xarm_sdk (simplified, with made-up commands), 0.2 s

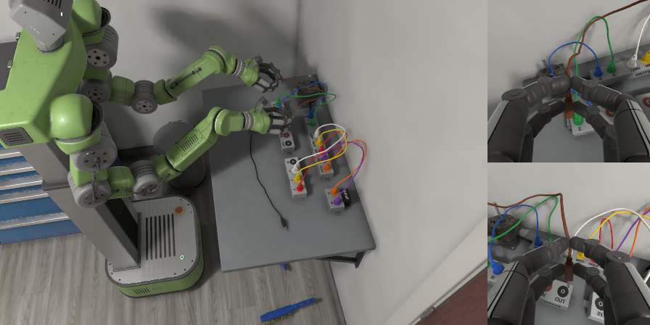R 653 -13 170, 89 20 -40, 28 -95 13, 0, tips 18 -6 148, 18 9 148, -18 11 147, -18 -11 146. L 653 178 168, 86 -4 -52, -19 -95 -24, 0, tips 18 7 143, 18 -6 142, -18 -11 146, -18 12 146. Base. Camera 440 -899 1246, 3 56 -82, 99 -14 -6
right.set_servo_cartesian([652.7, -13.2, 169.8, 162.1, -65.0, 32.6])
right.set_gripper_position(0)
right.move_thumb(18.4, -5.7, 147.6)
right.move_index(18.4, 8.6, 147.9)
right.move_middle(-18.4, 10.8, 146.6)
right.move_ring(-18.4, -11.0, 146.5)
left.set_servo_cartesian([653.2, 177.8, 167.5, -155.2, -55.3, -32.1])
left.set_gripper_position(0)
left.move_thumb(18.2, 6.9, 143.2)
left.move_index(18.4, -6.2, 142.4)
left.move_middle(-18.4, -11.2, 146.1)
left.move_ring(-18.4, 12.0, 146.3)
base.move(0.0, 0.0, 0.0)

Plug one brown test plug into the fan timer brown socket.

right.set_servo_cartesian([664.9, 14.9, 156.5, 166.3, -72.8, 23.6])
right.move_thumb(18.3, 20.6, 131.1)
right.move_index(18.4, -29.0, 123.2)
right.move_middle(-18.4, -23.5, 124.9)
right.move_ring(-18.4, 23.1, 125.8)
left.set_servo_cartesian([666.8, 194.8, 176.8, -156.5, -62.2, -25.0])
left.move_thumb(18.3, -8.9, 134.0)
left.move_index(18.4, 15.9, 129.4)
left.move_middle(-18.4, 21.2, 126.3)
left.move_ring(-18.4, -21.4, 126.6)
base.move(0.0, 0.1, 0.0)
